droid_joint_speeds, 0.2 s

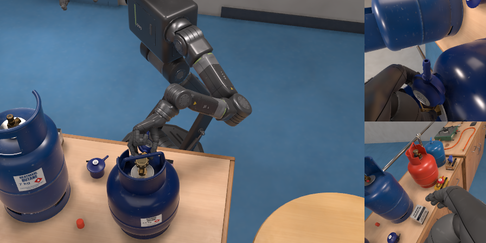R joints 115 31 -50 122 86 -104 141, 330 -25 504, 27 75 -60, 87 -46 -18, 96, tips 15 -12 123, 21 106 124, 4 106 125, -13 107 122, -28 104 102. L joints -1 69 34 114 60 -70 -53, 437 551 297, 52 66 -54, -76 65 7, 28, tips 15 -25 125, 24 -68 126, 7 -67 126, -10 -40 66, -22 -39 59. Torso joints 384. Camera 948 1391 1621, -40 -51 -76, -80 59 3

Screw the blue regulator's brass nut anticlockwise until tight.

[0.00, 0.00, 0.00, 0.00, 0.00, 0.00, 0.00, 0.00, 0.000, 0.000, 0.000, 0.000, 0.000, 0.000, 0.000, 0.000, 0.000, 0.000, 0.000, 0.000, 0.000, 0.000, 0.000, -0.01, -0.38, 0.24, 0.04, 0.02, 0.15, -0.06, 0.89, 0.009, -0.070, -0.028, -0.004, 0.013, -0.008, -0.005, 0.008, -0.012, 0.000, 0.000, -0.016, -0.003, 0.001, -0.011, 0.000]
